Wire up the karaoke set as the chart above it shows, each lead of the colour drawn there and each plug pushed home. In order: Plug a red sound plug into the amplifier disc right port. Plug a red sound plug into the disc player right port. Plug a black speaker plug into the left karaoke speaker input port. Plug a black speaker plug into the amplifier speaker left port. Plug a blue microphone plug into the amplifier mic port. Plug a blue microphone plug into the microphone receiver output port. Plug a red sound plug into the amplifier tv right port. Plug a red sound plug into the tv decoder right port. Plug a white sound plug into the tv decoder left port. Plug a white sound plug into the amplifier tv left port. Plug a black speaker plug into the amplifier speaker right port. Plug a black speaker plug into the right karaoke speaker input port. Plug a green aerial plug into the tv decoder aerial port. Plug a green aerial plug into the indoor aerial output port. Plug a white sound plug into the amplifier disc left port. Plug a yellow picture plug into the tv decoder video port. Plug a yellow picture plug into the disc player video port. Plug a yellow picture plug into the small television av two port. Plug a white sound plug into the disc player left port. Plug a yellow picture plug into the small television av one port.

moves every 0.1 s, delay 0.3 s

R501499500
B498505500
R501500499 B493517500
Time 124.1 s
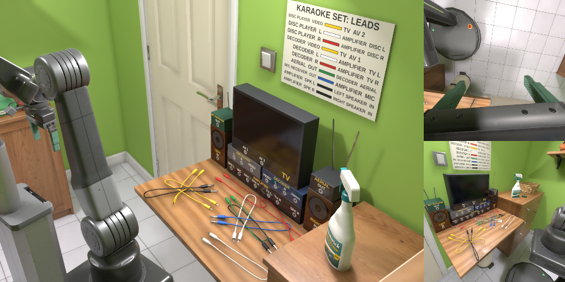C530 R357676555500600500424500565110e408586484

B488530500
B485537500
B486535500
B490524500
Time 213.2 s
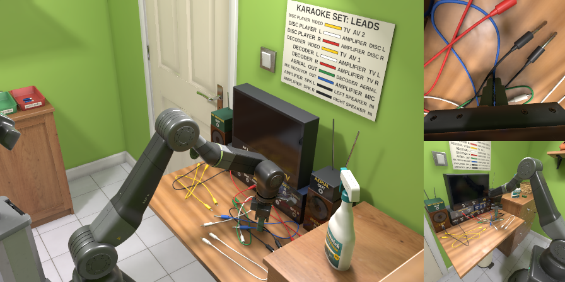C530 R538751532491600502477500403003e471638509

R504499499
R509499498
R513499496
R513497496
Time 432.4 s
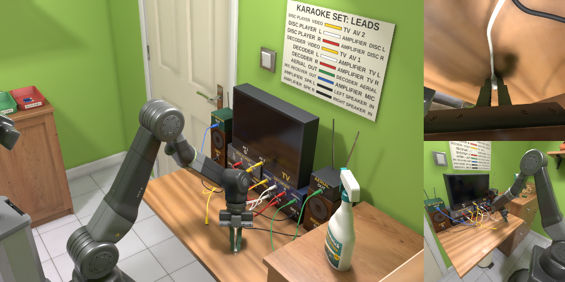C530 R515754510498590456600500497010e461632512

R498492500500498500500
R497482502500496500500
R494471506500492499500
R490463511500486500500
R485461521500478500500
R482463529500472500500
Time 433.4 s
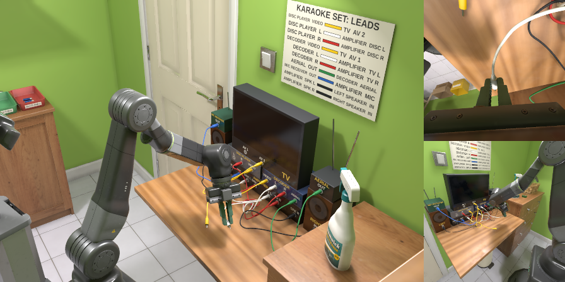C530 R508732521517590459593500538010e442621506

R483482554500462500500
R485487558501463500500
R488492560501464501500
R490497561501465501500
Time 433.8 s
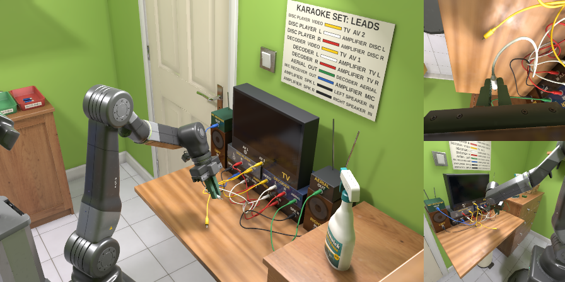C530 R499720543536590475556501583010e428616501

R493501560501467501500
R496503558501469500500
R501506556501471500500
R506509552501474501500
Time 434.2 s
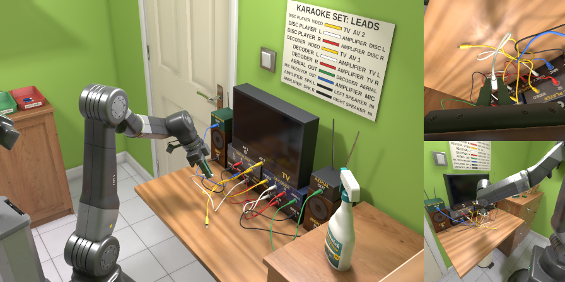C530 R493717573543590500498501600010e424617507

R512513546501479501500
R517516541501483500500
R520518536501487500500
R522518532501489500500
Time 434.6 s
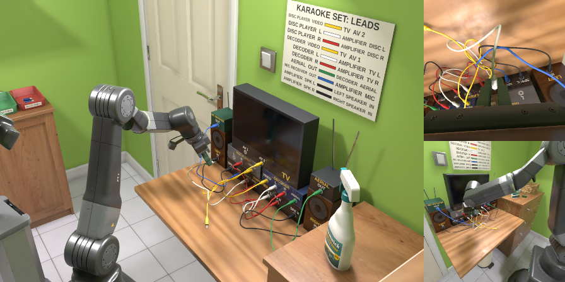C530 R494720593539591515463500593010e427621516

R523518526500492500500
R522517521500495500500
R518511515
R514504509
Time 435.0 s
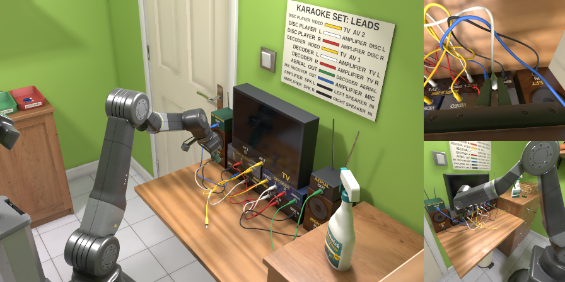C530 R503728609535591523445500584010e434629529

R507500503
R502499500
hold
hold
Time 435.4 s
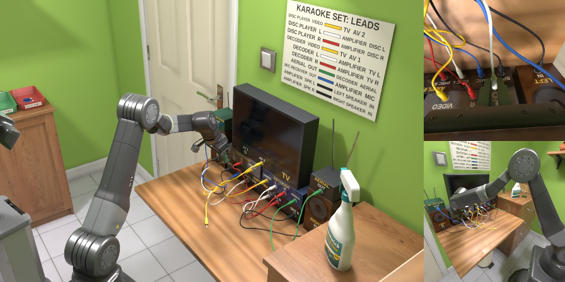C530 R510732616534591524443500582010e440637536

hold
hold
R500500499
hold
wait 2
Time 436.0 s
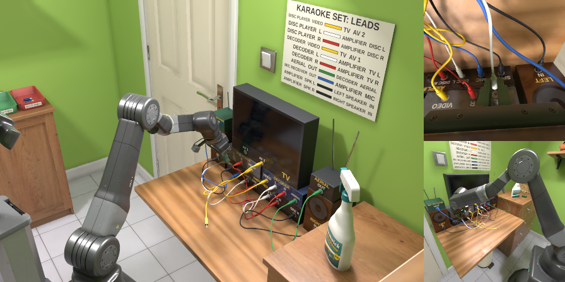C530 R511732616535591524443500582010e440637536

R503498501
R506497503500500501500
R507498504
R506498503
R505498502
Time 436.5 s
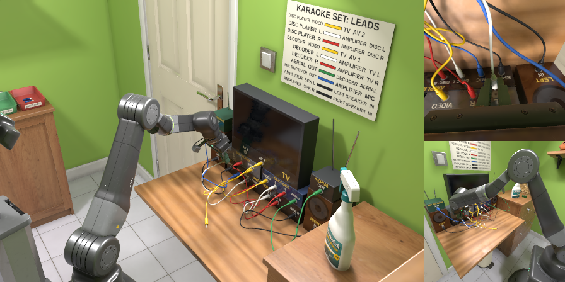C530 R512732616534591524443500582010e441638537

R504499502
hold
hold
hold
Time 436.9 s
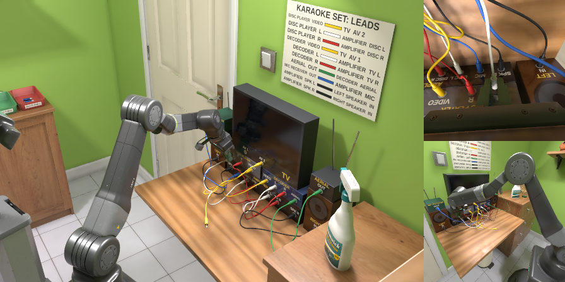C530 R514732618534591524443500582010e442639538

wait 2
R503499501
R506499503
R508499504
R508499504
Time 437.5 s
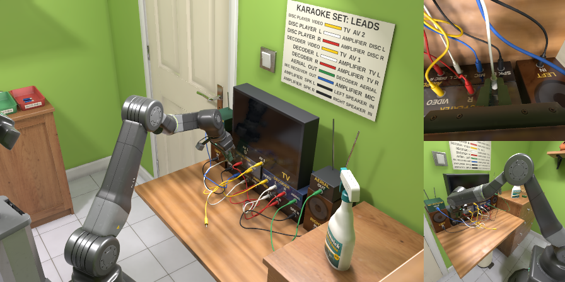C530 R514732618533591523443500582010e443640539

R509499505
R510499506
R507498504
hold
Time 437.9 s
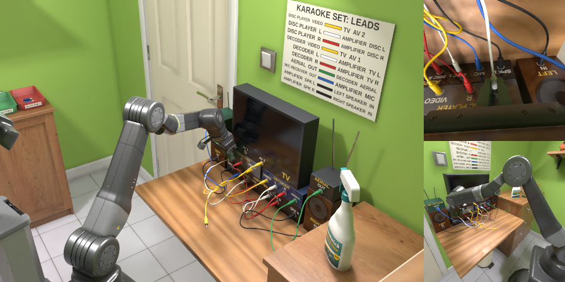C530 R516732619533592523443500582010e444641540

R504498502
R501498500
hold
hold
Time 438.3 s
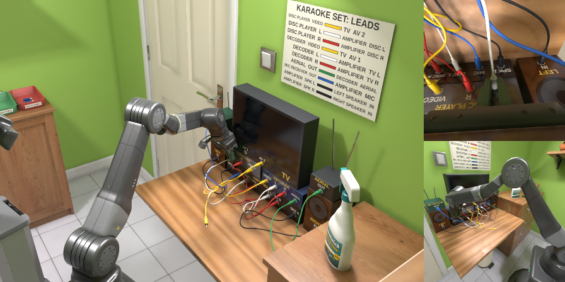C530 R516732620532592522443500582010e445642541

hold
R500499499500500500500
hold
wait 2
R500499499500500500511
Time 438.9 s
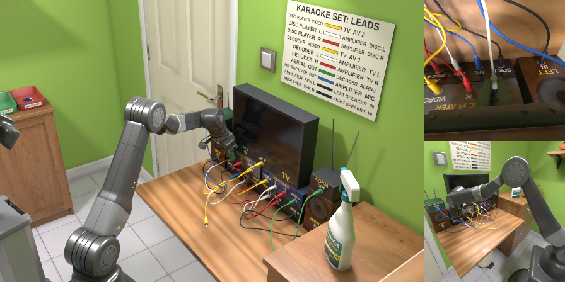C530 R516732620533592523443500582010e444641540

hold
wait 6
R497492497501500499500
R493485493501501499500
R488480484500507499500
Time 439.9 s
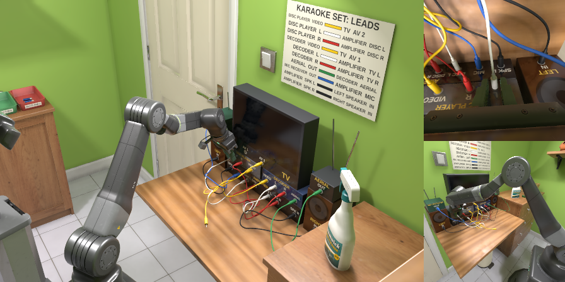C530 R516732620533592523443500582021e444641540

R484481475500515499500
R485490464500528500500
R487501456500538500500
R488507454500542499500
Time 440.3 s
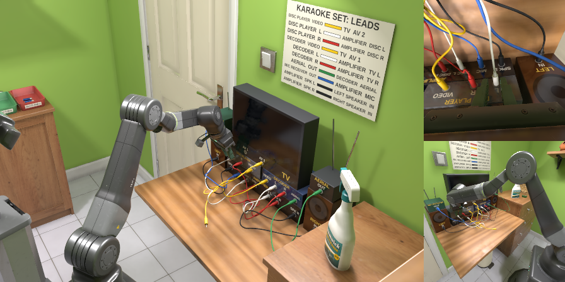C530 R514727616535591522446500584021e441637536

R487508453500544499500
R487509452499544500500
R486510452499544500500
R485512453499544500500
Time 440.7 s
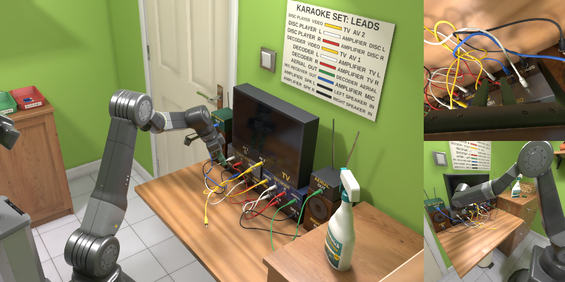C530 R507726599542591502496500600021e436631531

R484513453499544500500
R484515453499544500500
R483516454499543500500
R483515458499540500500
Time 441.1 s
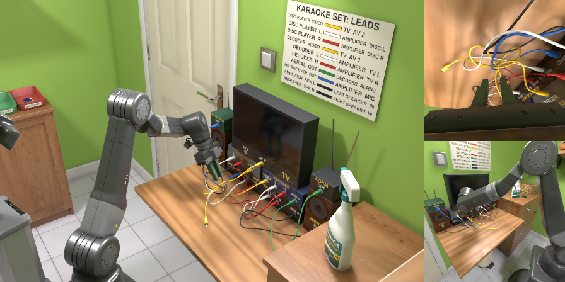C530 R501731575532590472566500575021e436630529

R485513463499536500500
R489510473500527501500
R493506483500517501500
R496502492500509500500
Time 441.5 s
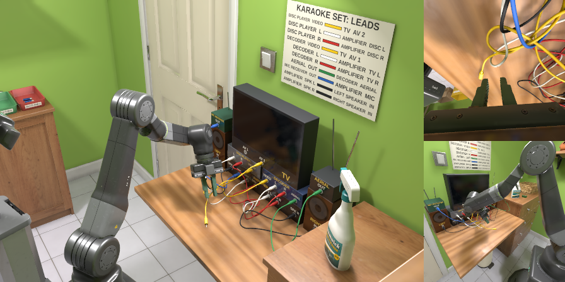C530 R494737558513590458596500528021e439630527

hold
hold
hold
R499507494503498500500
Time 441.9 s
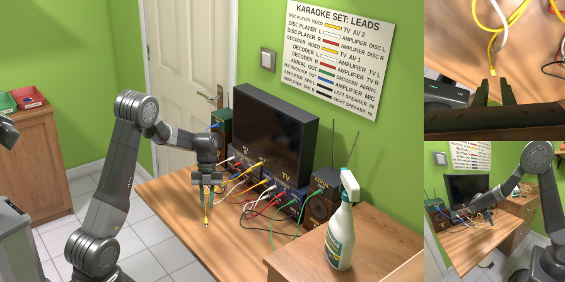C530 R491741550499590456600500499021e441629525

R498515489506496500500
R498520487508496500500
R498523488508496500500
R498520492505497500500
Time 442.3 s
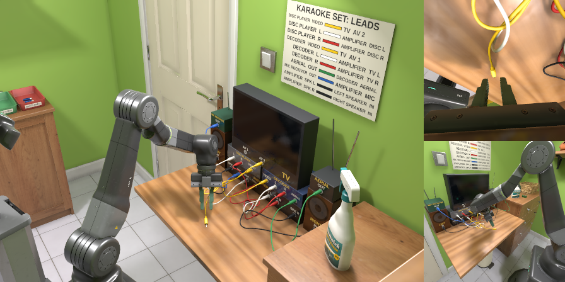C530 R491744548500592460600500502021e441628523

R499515497
R500508499
hold
hold
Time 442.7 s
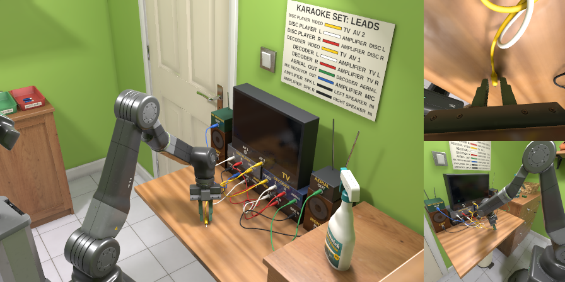C530 R490752545502594467600500506021e442628522

R499499499500500500479
hold
hold
hold
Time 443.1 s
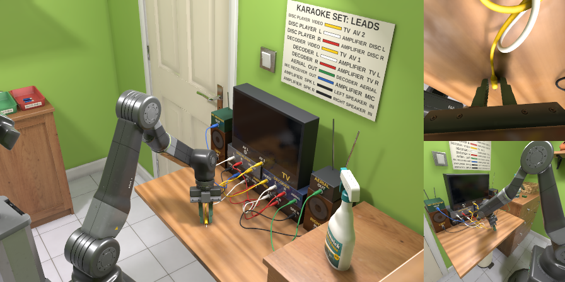C530 R490753545502594467600500506021e443629523

hold
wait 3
R500491500500498500500
R500480500500494500500
R500468501500488500500
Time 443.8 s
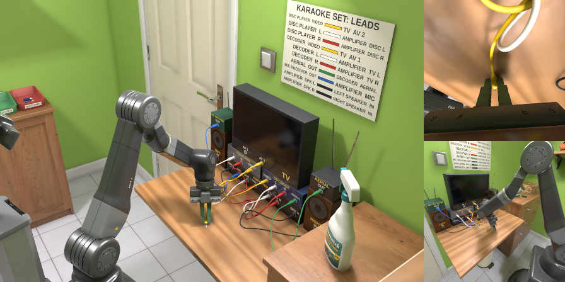C530 R490753545502594467600500506011e443629524

R501460504499482500500
R503457510498474499500
R504458516497467499500
R504462521497462499500
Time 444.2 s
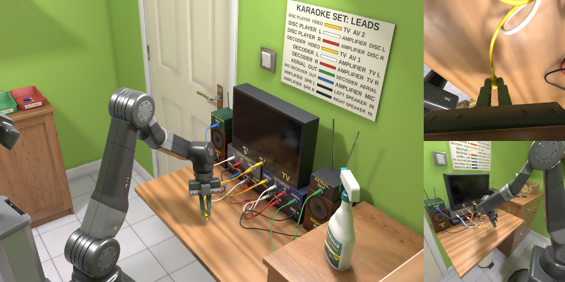C530 R491743545506594468598500519011e439625519

R505466523498461498500
R507471525499461498500
R509475528499461498500
R511480531499461497500
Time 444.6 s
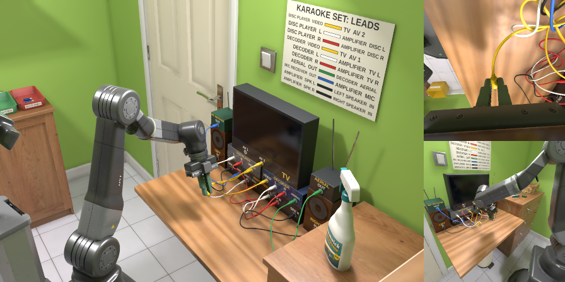C530 R492725553524593472575501566011e431620512

R512485534500462497500
R515490536500462497500
R518494538500463497500
R520498540501464498500
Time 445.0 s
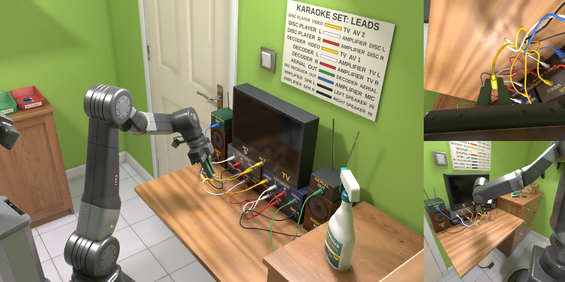C530 R497715567539591490524500597011e426618508

R521500540501466498500
R523503535501472498500
R524505530502480499500
R525506524502488499500
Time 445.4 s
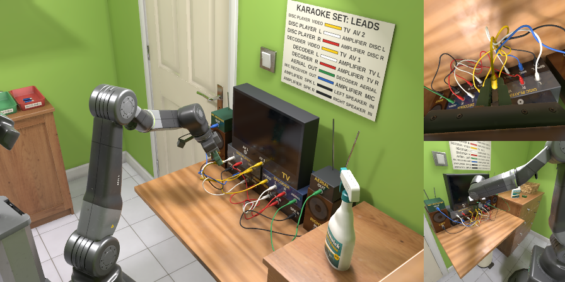C530 R505713584542590513469501595011e429619511

R525506519501493499500
R520504514
R514502509500499500500
R507500504
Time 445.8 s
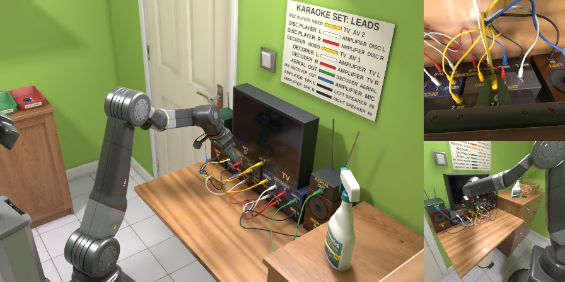C530 R516716597538589526444500583011e436625519

R502499501
hold
hold
hold
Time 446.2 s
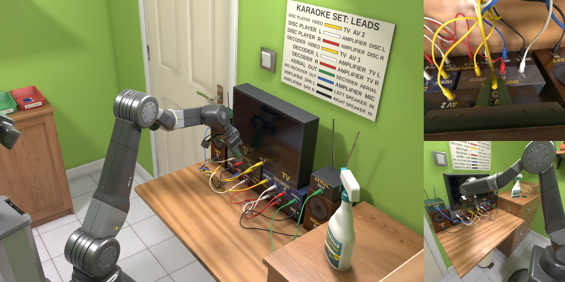C530 R521717601537589526443500582011e441629524

hold
hold
hold
hold
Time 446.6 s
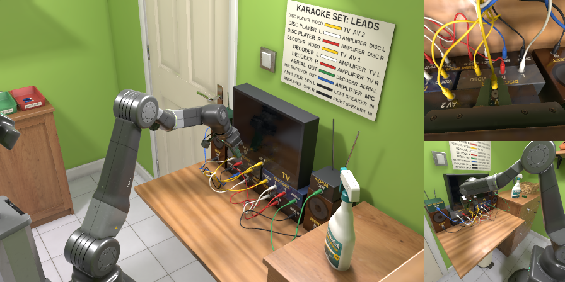C530 R521717601538589526443500582011e441629524

hold
hold
R503498501
R506498504
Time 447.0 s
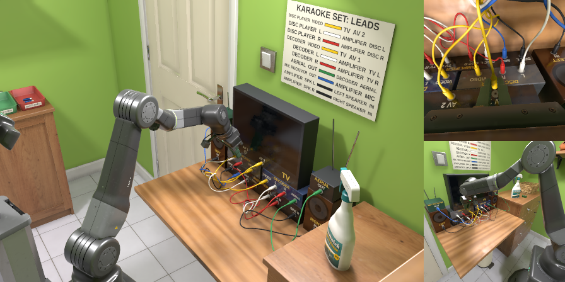C530 R521717601538589526443500582011e441629524

R507499504
R505498503
R504498502
R504499502
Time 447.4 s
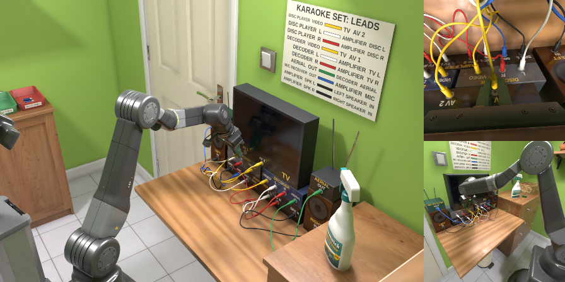C530 R523717603537589526443500582011e442629525

hold
hold
hold
R503499501
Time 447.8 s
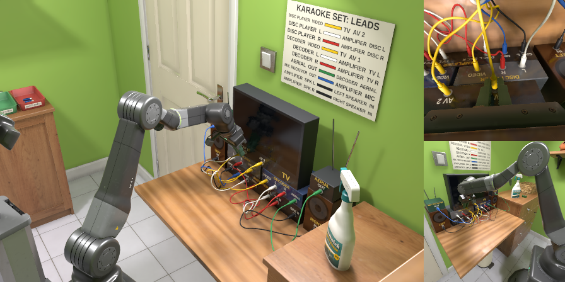C530 R525717604537589526443500582011e444631526

R505499503
R507499504
R507499504
R508499506
R510499507
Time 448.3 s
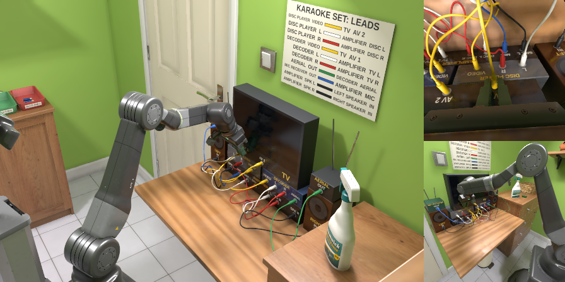C530 R526717605537589526443500582011e444632527

hold
hold
R504499502
R501499501
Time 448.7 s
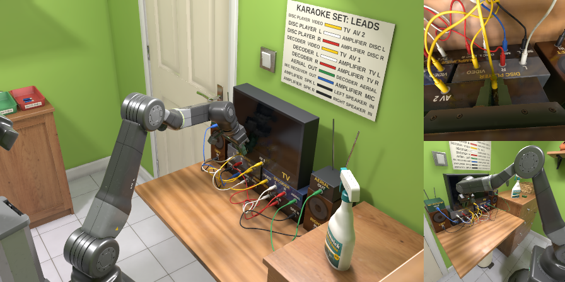C530 R527717605536590525443500582011e446633529

R500499500
hold
hold
R500499499500500500500
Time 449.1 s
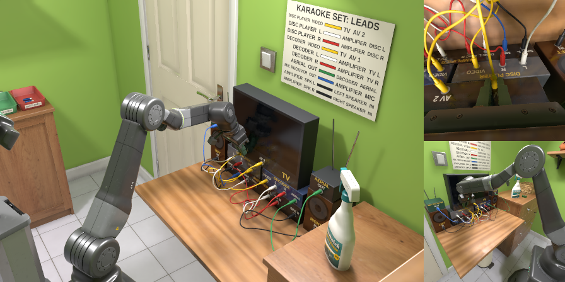C530 R527717605537589526443500582011e445633528

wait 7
R499499499500500500510
hold
hold
hold
hold
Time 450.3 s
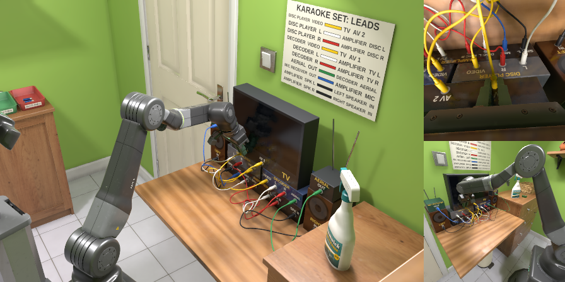C530 R527717605537589526443500582011e445632528

hold
R496492497501500499500
R492483493
R486474486
R483469478
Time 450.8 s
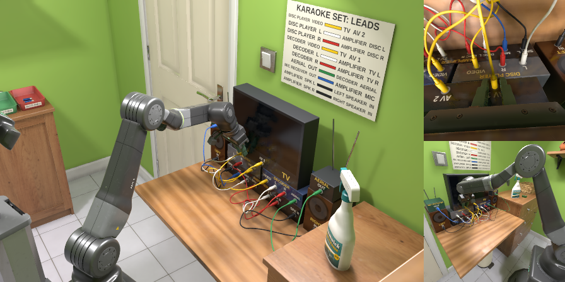C530 R527717605537589526443500582021e445632528

R480465466
R480464457
R480464454500500499500
R480464454
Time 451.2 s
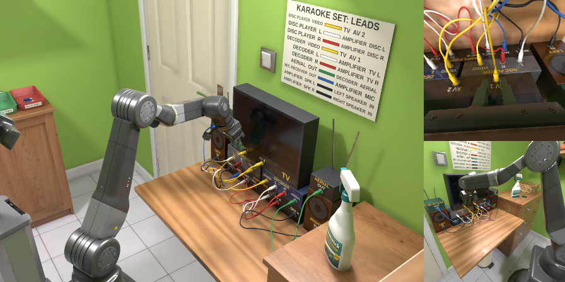C530 R521704598538589527443500582021e437623515

R479464454500500500500
R480464454
R481466455500500500500
R482469459
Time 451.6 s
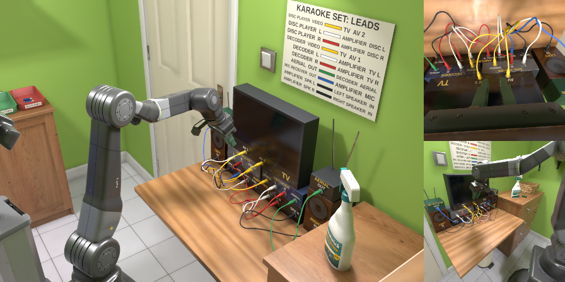C530 R513690580539588527442500582021e428616500

R487476470500501499500
R492485481
R496493491
hold
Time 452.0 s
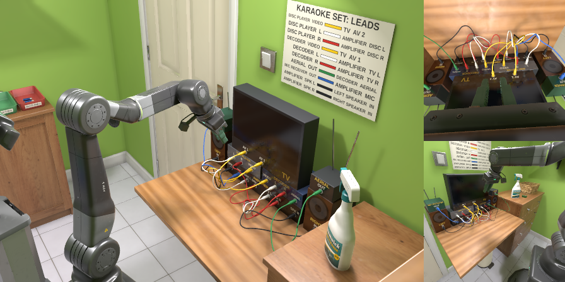C530 R504676561539588528442500582021e415611482

hold
hold
hold
R500500500
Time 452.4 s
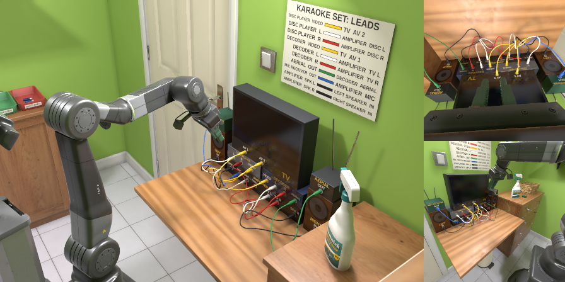C530 R502672556540587528443500582021e412610477

R500500501
hold
hold
hold
hold
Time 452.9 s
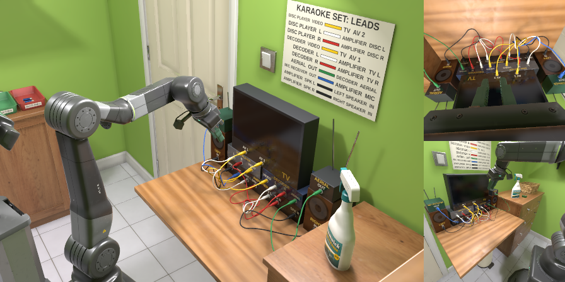C530 R502672556540587528443500582021e412611477

hold
hold
hold
hold
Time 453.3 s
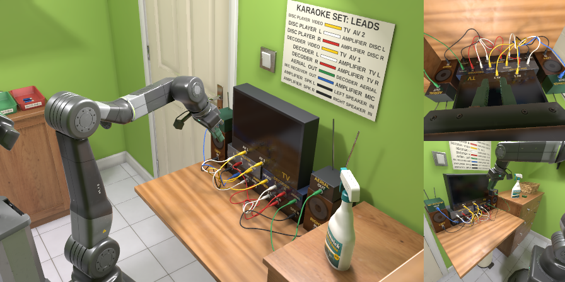C530 R502672556540587528443500582021e412611477

hold
hold
